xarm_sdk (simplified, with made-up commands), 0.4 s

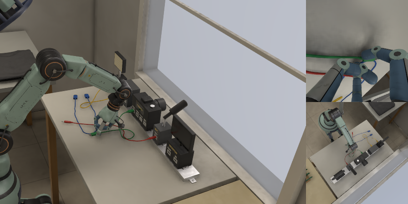R 422 47 0, -37 4 -93, -92 11 37, 27, tips 0 28 100, 16 9 132, -16 9 133. Base. Camera 25 -1316 1071, 37 77 -53, 92 -38 10
arm.set_servo_cartesian([421.5, 47.2, 0.2, 158.3, 0.0, -96.9])
arm.set_gripper_position(162)
arm.move_thumb(0.0, 27.9, 100.3)
arm.move_index(15.7, 9.1, 132.3)
arm.move_middle(-15.9, 9.3, 132.6)
base.move(0.0, 0.0, 0.0)

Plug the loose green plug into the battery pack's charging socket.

arm.set_servo_cartesian([421.4, 45.2, -0.3, 158.4, 0.0, -97.0])
arm.set_gripper_position(166)
arm.move_thumb(0.0, 28.4, 101.1)
arm.move_index(16.6, 9.0, 132.6)
arm.move_middle(-16.2, 8.9, 132.5)
base.move(-0.1, 0.0, 0.0)
